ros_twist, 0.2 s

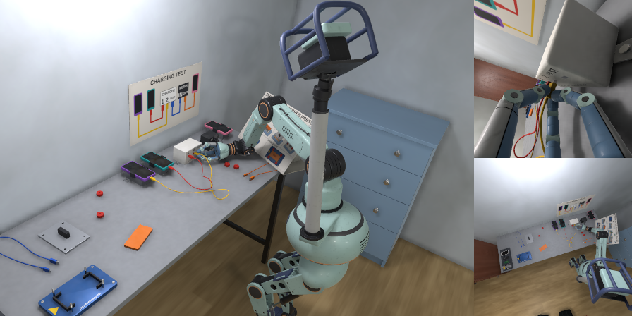R 598 -25 44, 57 82 -7, -14 1 -99, 3, tips 0 -13 146, 1 5 142, -9 5 145. Base. Camera -423 1356 1072, 43 -74 -51, -82 -56 11

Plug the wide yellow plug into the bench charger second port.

twist: {linear: {x: 0.023, y: -0.001, z: -0.001}, angular: {x: 0.00, y: 0.00, z: 0.00}}
gripper: {position: 0.020}
thumb: {thumb_x: 0.000, thumb_y: 0.000, thumb_z: 0.000}
index: {index_x: 0.000, index_y: 0.000, index_z: 0.000}
middle: {middle_x: 0.000, middle_y: 0.000, middle_z: 0.000}
cmd_vel: {linear: {x: 0.000, y: 0.000}, angular: {z: 0.00}}
